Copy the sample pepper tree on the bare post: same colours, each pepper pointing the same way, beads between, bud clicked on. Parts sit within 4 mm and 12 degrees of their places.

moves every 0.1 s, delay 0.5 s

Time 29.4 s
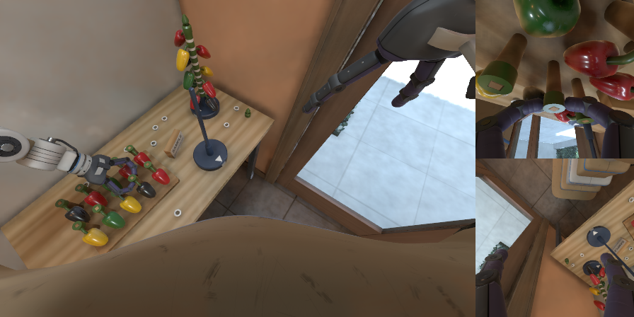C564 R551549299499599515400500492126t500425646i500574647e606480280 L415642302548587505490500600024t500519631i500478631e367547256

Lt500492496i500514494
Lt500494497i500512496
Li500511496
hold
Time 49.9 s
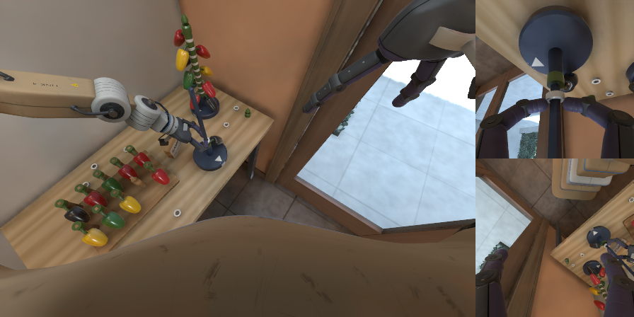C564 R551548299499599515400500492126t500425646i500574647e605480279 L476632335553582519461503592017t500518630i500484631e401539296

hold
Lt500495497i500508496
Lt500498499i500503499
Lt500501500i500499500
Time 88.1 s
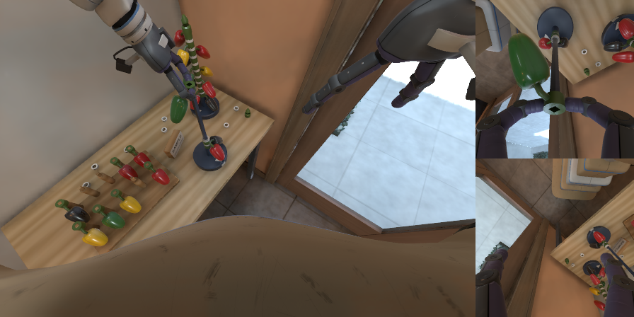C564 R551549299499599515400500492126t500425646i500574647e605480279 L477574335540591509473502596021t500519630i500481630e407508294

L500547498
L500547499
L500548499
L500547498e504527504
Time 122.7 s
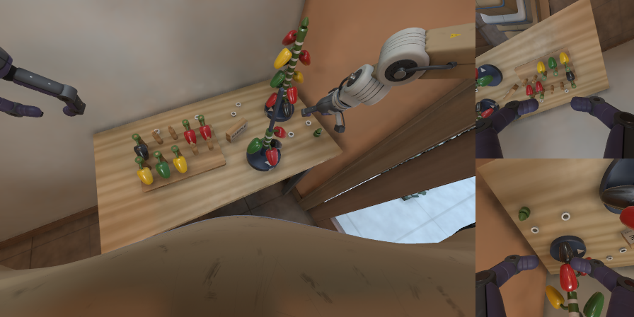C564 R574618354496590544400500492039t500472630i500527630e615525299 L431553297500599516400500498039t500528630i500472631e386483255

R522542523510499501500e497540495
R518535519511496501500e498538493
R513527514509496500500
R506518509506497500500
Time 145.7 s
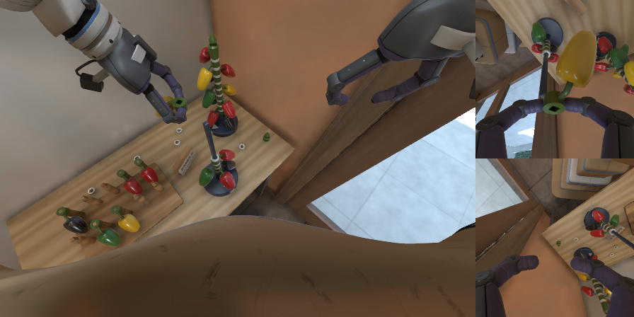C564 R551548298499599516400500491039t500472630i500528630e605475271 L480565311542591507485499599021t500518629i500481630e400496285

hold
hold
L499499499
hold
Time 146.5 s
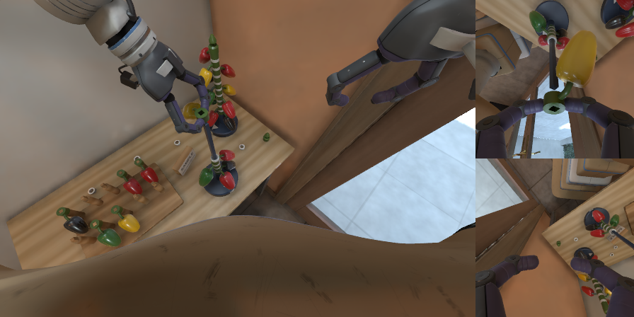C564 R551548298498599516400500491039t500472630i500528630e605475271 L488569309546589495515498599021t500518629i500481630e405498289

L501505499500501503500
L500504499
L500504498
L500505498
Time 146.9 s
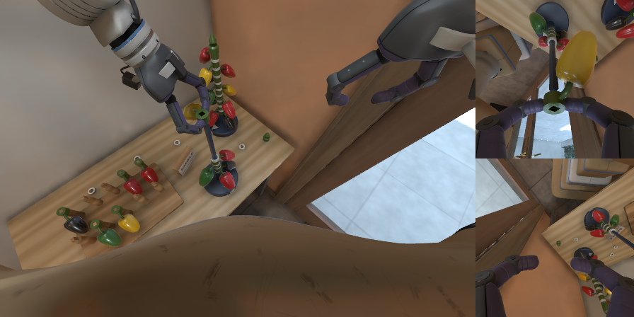C564 R551548298498599516400500491039t500472630i500528630e605475271 L488570309544590494516498599021t500518629i500481630e406498289

L500504499
hold
hold
L499510498
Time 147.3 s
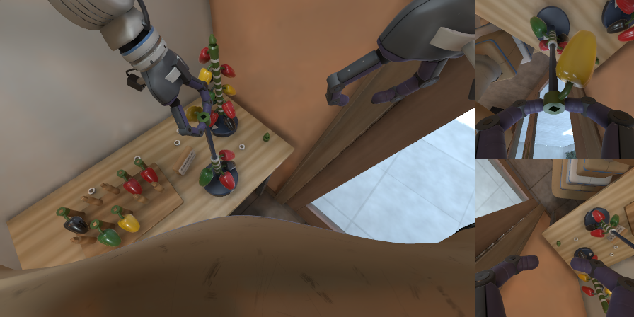C564 R551548298498599516400500491039t500472630i500528630e605475271 L488573309541591494517499598021t500518629i500481630e409498291

L499523499
L500535499
L500541499
L500545499e504528512
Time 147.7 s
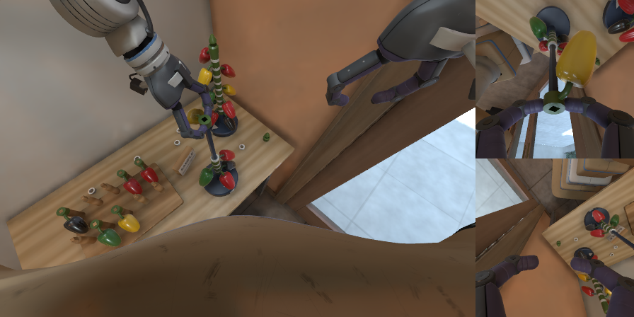C564 R551548298498599516400500491039t500472630i500528630e605475271 L488574309541591494517499598021t500518629i500481630e409499291

L500543499e504526510
L499541498t500489494i500520489e505527509
L499537499e503524507
L500528499
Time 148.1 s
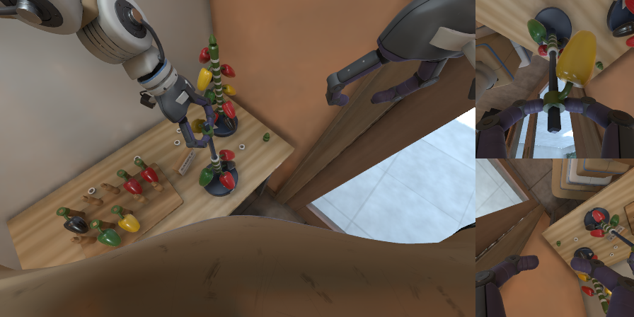C564 R551548298498599516400500491039t500472630i500528630e605475271 L488589309541591493517499598021t500518629i500481630e410508296

L500519499
L499512499
L499508499
hold
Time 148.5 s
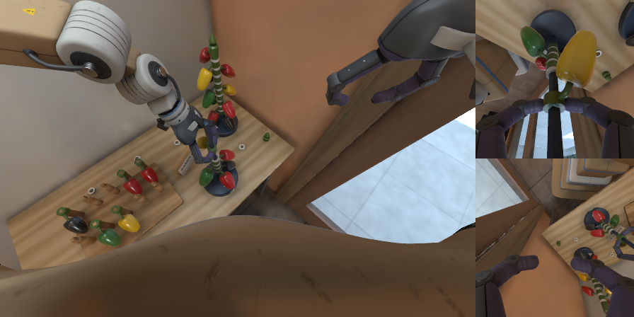C564 R551548298498599516400500491039t500472630i500528630e605475271 L488605309541591493518499598021t500518629i500481630e411516299

L500500499
hold
hold
Lt500491496i500515493
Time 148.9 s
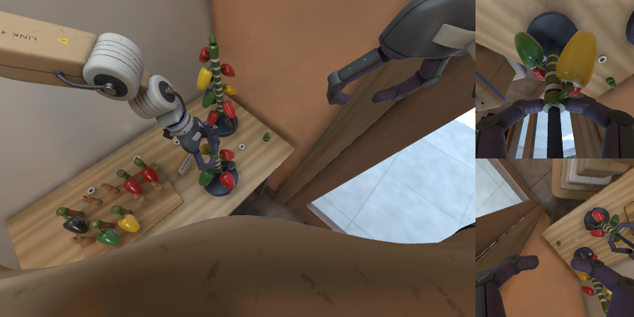C564 R551548298498599516400500491039t500472630i500528630e605474271 L488614309541591494517499598021t500518629i500481630e413523300

Lt500497499i500506498
Lt500501500i500499500
Lt500503500i500497500
Lt500505500i500495500
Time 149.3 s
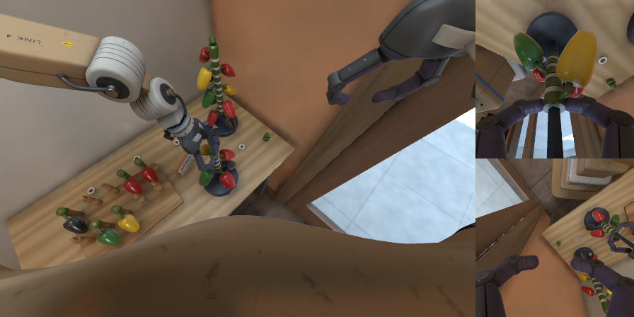C564 R551548298498599516400500491039t500472630i500528630e605474271 L488614309541591494517499598021t500518629i500481630e413523301

Lt500509500i500492500
Lt500507500i500494500
Lt500504500i500497500
hold
hold
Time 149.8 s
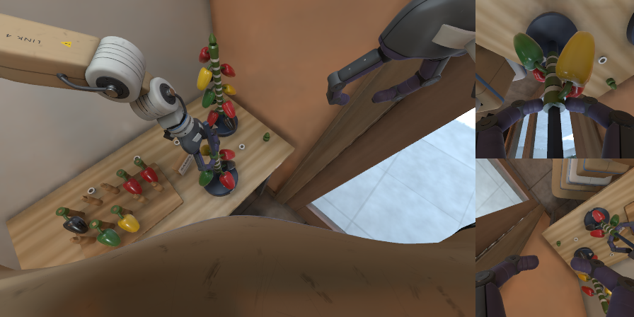C564 R551548298498599516400500491039t500472630i500528630e605475271 L488614309541591494517499598026t500521630i500478630e413523300

L498497499
L491491500
L482485502500498499500
L472482508500492498500
L465484513499484498500
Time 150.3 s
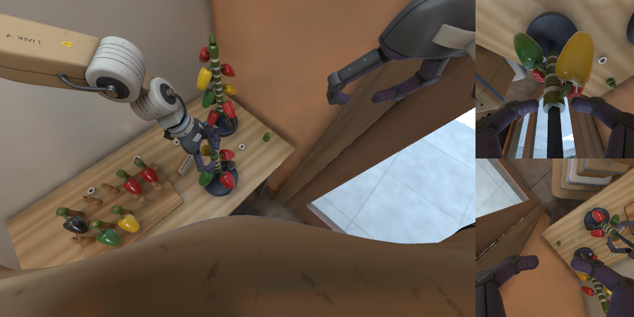C564 R551548298498599516400500491039t500472630i500528630e605475271 L488614309541591494517499598039t500528630i500472630e413523300

L462495521499479497500
L463509528500476497500e470510484
L467520531500475497500e480516489
L471525532501475497500
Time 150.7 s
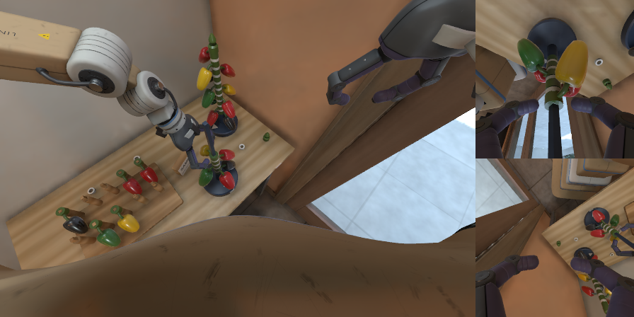C564 R551548298498599516400500491039t500472630i500528630e605475271 L481609311542591496512499599039t500528630i500472630e405520297

L474528532502475497500
L475529532502475497500
L475530532502475497500
L475530532503475497500
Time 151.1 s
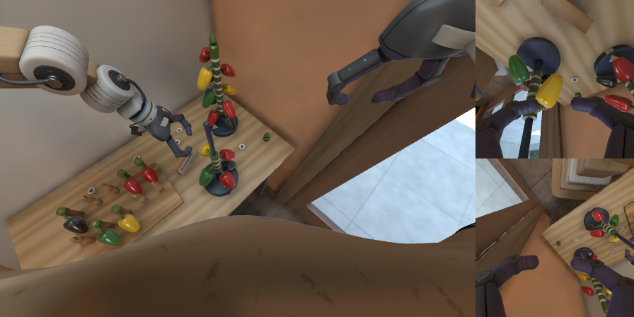C564 R551548298498599516400500491039t500472630i500528630e605475271 L466612323545589510478500597039t500528630i500472630e392524290

L474530533503474498500
L474530533503474498500
L476530532504475498500
L478531531504475498500
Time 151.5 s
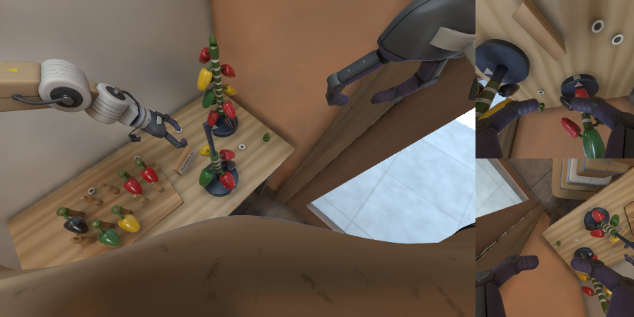C564 R551548298498599516400500491039t500472630i500528630e605475271 L456623336543587526448500585039t500528630i500472630e389532288

L483529528504477499500e520526507
L488528524504480499500e523525508
L494522517503486499500
L499515510502492500500
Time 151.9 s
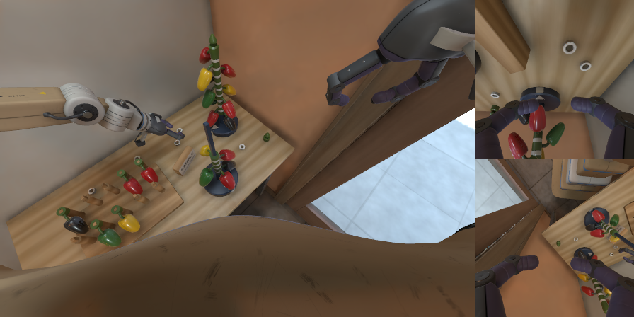C564 R551548298499599516400500491039t500472630i500528630e605475271 L443639353531584545418500557039t500528630i500472630e390547288

L502507505
hold
hold
hold
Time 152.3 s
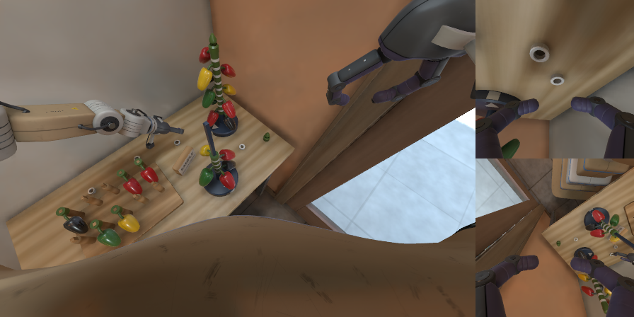C564 R551548298499599516400500491039t500472630i500528630e605474271 L437650363520582554406501533039t500528630i500472630e396554289

L500499499
L501500500
L503507504
L504515508500499500500
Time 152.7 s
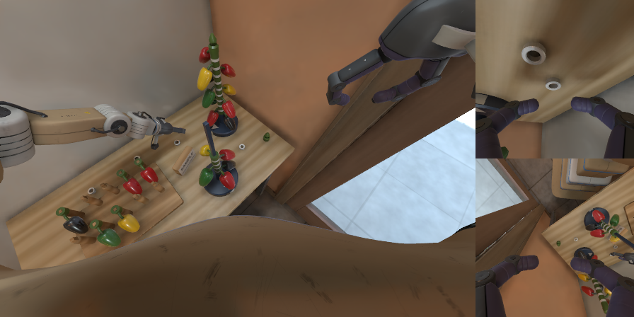C564 R551548298499599516400500491039t500472630i500528630e605474271 L436653365517581556404500529039t500528630i500472630e400558290

L504516507
L503513503
L501509500
L500506499
hold
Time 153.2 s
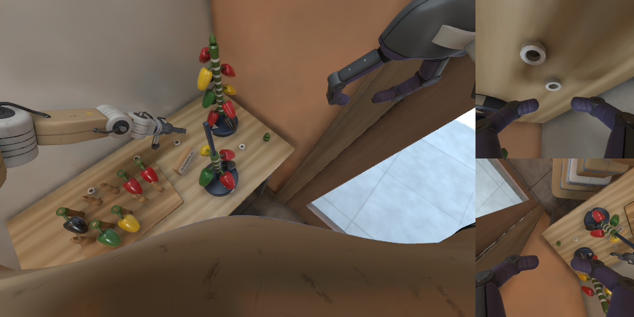C564 R551548298499599516400500491039t500472630i500528630e605475271 L437655367517581556404500529039t500528630i500472630e404562291

hold
hold
Lt500492500i500505500
hold
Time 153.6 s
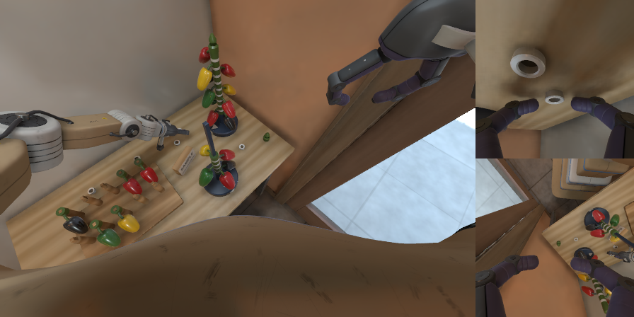C564 R551548298499599516400500491039t500472630i500528630e605474271 L438661368517581556404500528039t500528630i500472630e408565291

Lt500494500i500505500
Li500505500
Li500505500
Lt500499500i500505500
Lt500498500i500505500
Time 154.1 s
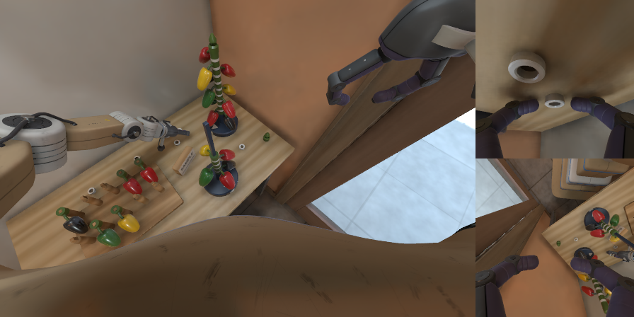C564 R551548298499599516400500491039t500472630i500528630e605475271 L438662368516581556404500528033t500524630i500474630e409566291

Lt500501500i500501500
Lt500497498i500506497
Lt500492495i500512493
Lt500489494i500516491
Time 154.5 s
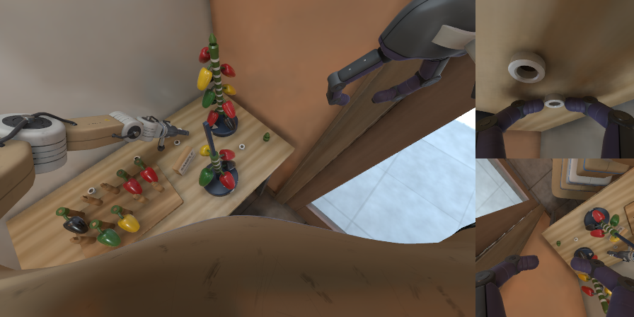C564 R551548298499599516400500491039t500472630i500528630e605475271 L438662368516581556404500528024t500521630i500480630e409566291

hold
Lt500488494i500517492
hold
hold
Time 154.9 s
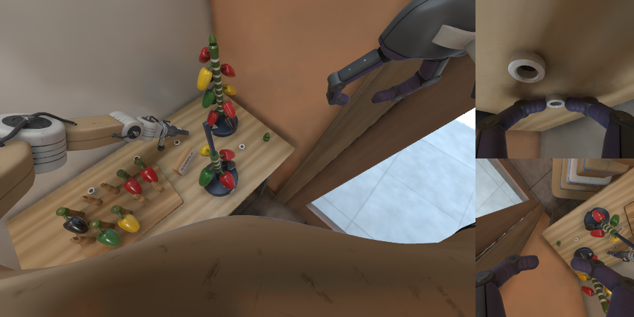C564 R551548298499599516400500491039t500472630i500528630e605475271 L438662368516581556404500528021t500520630i500483630e409566291

Li500517491
hold
L500493498
L500482498
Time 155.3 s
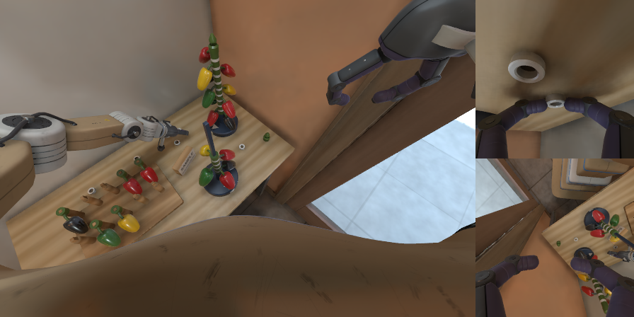C564 R551548298499599516400500491039t500472630i500528630e605475271 L438662368516581556404500528020t500520630i500483630e409566291

L502468495500504500500
L505457489500510500500
L509450482500514500500e470462497
L512447475499517500500e471460494
L515447469499519500500e473462491
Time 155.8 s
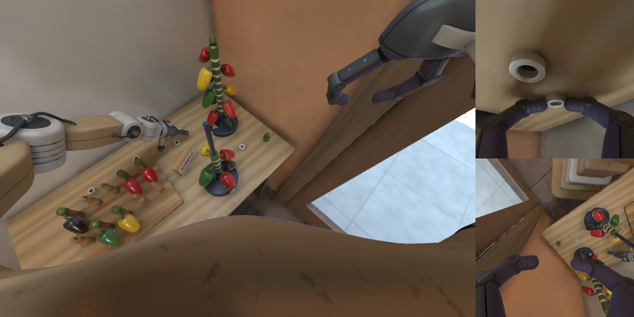C564 R551548298498599516400500491039t500472630i500528630e605475271 L438660368516581556404500528020t500520630i500483630e407564291

L518448465499519500500e476465489
L520451463499518500500e481468489
L521453463499518500500e486472490
L523453462499518500500e489472491
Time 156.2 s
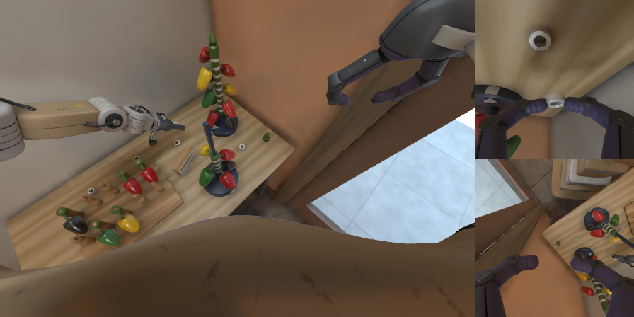C564 R551548298499599516400500491039t500472630i500528630e605475271 L441642363524581554409499542019t500520630i500483630e394549289

L524454462499517500500e494472493
L526454463499517500500
L527455463499517500500
L529453465499516500500
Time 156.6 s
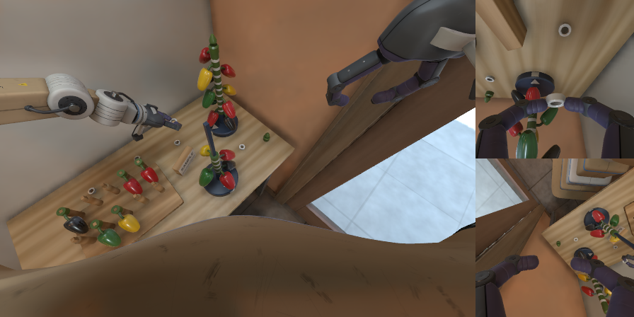C564 R551548298499599516400500491039t500472630i500528630e605475271 L449621348537581545423499564019t500520630i500483630e384535284

L530453466499516500500
L531453467499516500500
L532454469499515499500e514469502
L533458472499514499500
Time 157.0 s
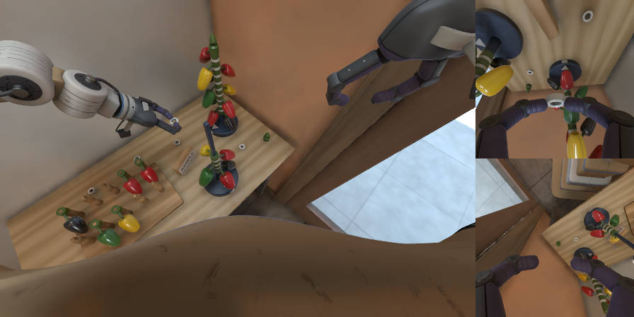C564 R551548298499599516400500491039t500472630i500528630e605475271 L458603334546581536439499579019t500520630i500483630e382525281

L534463476499512500500
L530475483499509500500
L525488490499506500500
L517496495
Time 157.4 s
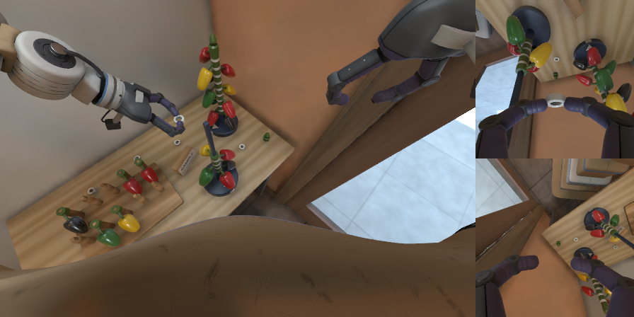C564 R551548298499599516400500491039t500472630i500528630e605475271 L470584320553581525458499591019t500520630i500483630e384514281

L507499498500501499500
hold
hold
hold
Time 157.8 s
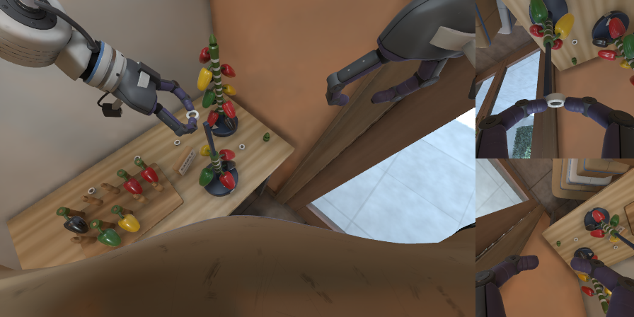C564 R551548298499599516400500491039t500472630i500528630e605475271 L484569309557581515475500597019t500520630i500483630e393503284

L501500498
L502502498501500500500
L501504498
L501504498501500500500
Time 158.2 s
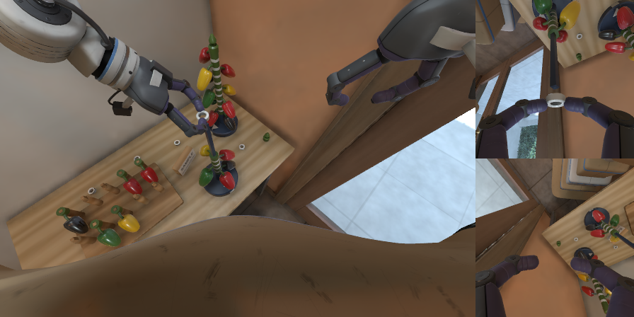C564 R551548298498599516400500491039t500472630i500528630e605475271 L487569309557581514477500597019t500520630i500483630e395503285

L501504499
L500504499501500500500
L500505499
L500505498
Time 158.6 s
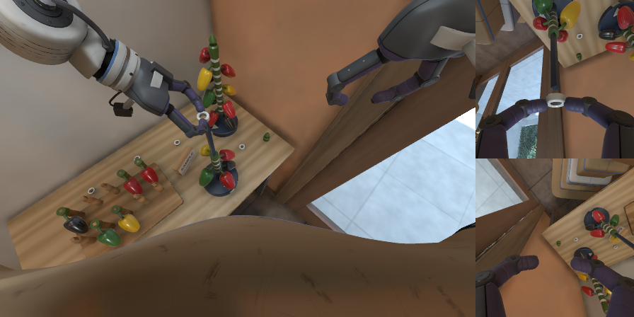C564 R551548298498599516400500491039t500472630i500528630e605475271 L488570309557581514477499597019t500520630i500483630e395503286

L500504498
hold
hold
hold
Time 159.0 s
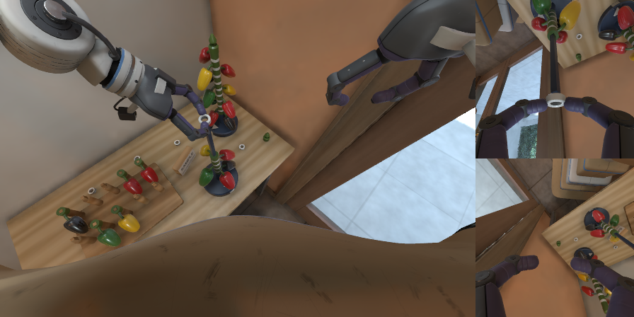C564 R551548298498599516400500491039t500472630i500528630e605475271 L488572309557581515477498597019t500520630i500483630e395505287

L500513499
L500528499
L500541499e502527512
L500549499e502532512
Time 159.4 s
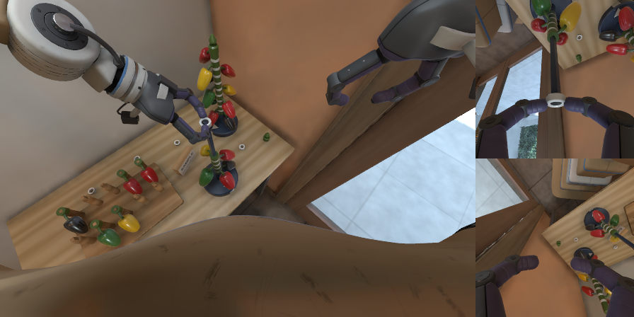C564 R551548298498599516400500491039t500472630i500528630e605475271 L488574308557581515477498597019t500520630i500484630e395505287

L500551499e502537511
L499546499e502537508
L499536498e502529505
L500524498
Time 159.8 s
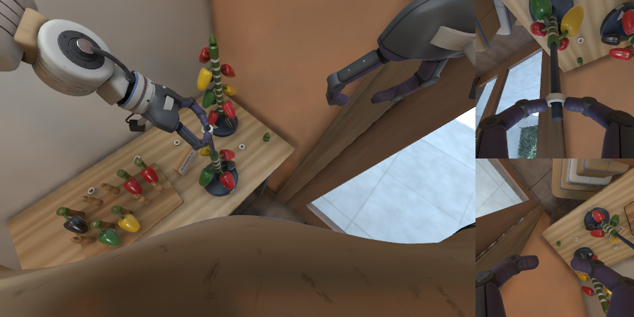C564 R551548298498599516400500491039t500472630i500528630e605475271 L488582309557581515477498597019t500520630i500484630e395510289

L500515499t500489493i500514493
L500508499t500492496i500508497
L500504499t500494497i500506498
hold
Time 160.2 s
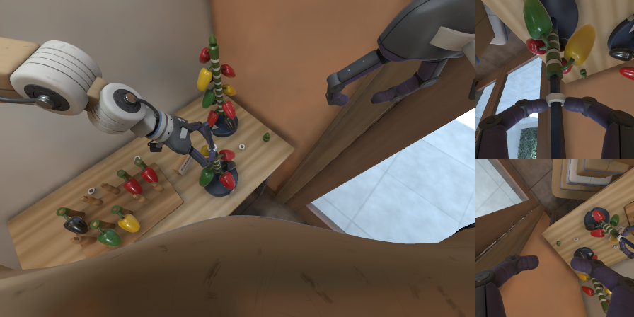C564 R551548298498599516400500491039t500472630i500528630e605475271 L488603308557581515477499597019t500520630i500484630e397524293

Li500507497
hold
Lt500496497i500505498
Lt500498499i500502499
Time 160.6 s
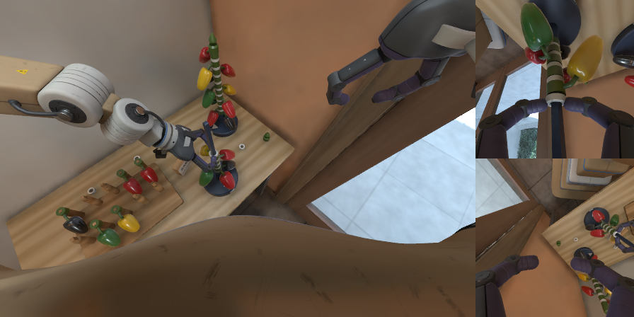C564 R551548298498599516400500491039t500472630i500528630e605475271 L488609308557581515477498597019t500519630i500483630e397530294

Lt500501500i500499500
Lt500503500i500497500
Lt500506500i500495500
Lt500510501i500489500
Lt500506500i500492500
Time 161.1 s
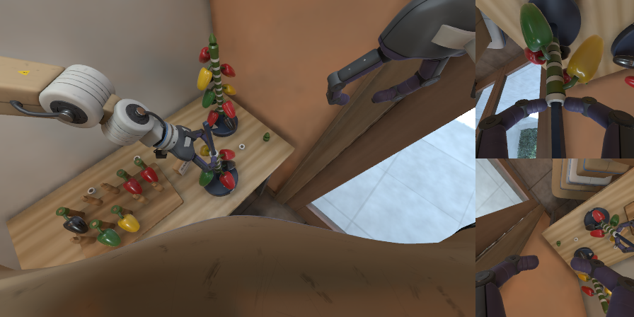C564 R551548298499599516400500491039t500472630i500528630e605475271 L488609309557581515477498597020t500519630i500483630e397530294

hold
hold
hold
L498498498t500499500
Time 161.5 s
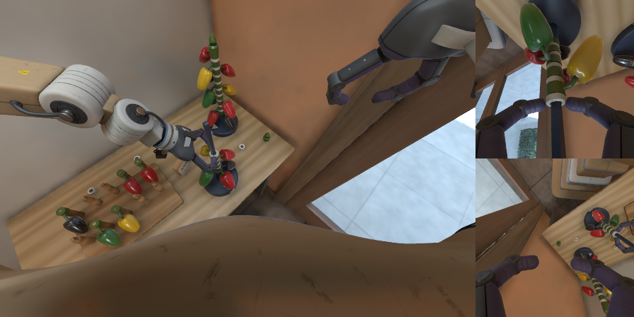C564 R551548298499599516400500491039t500472630i500528630e605475271 L488609309557581515477498597028t500524630i500479631e397530294

L491491496
L481485494
L467485489500502500500
L457490484500504501500
L449501480499505501500e458498459
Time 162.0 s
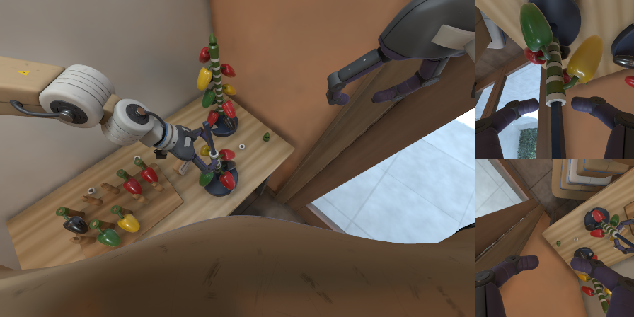C564 R551548298498599516400500491039t500472630i500528630e605475271 L488609308557581515477498597039t500529630i500472631e397530294

L446513478499506501500
L448521476499506501500
L448525474499506502500
L448523473499505502500
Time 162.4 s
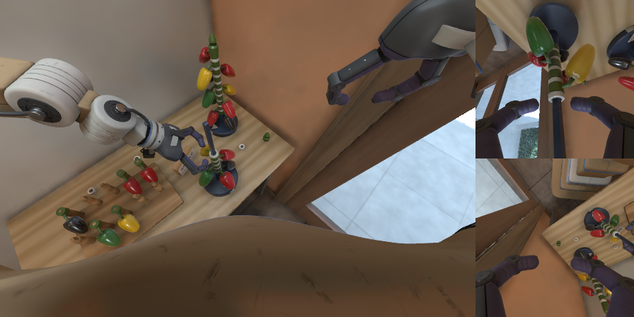C564 R551548298498599516400500491039t500472630i500528630e605475271 L477604305557581515478498598039t500528630i500472631e384527284

L448521472500505501500
L448518472500506501500
L446515471499506501500
L445512471499505500500
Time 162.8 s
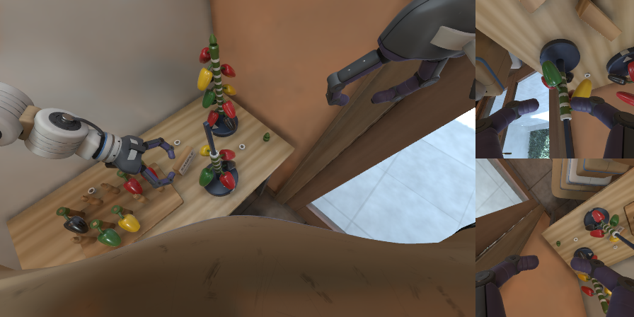C564 R551548298498599516400500491039t500472630i500528630e606475271 L455611296557581509486499599039t500528630i500472631e369532264

L446509472499505500500
L446508473499506500500
L447508474499506500500
L452510477500505500500
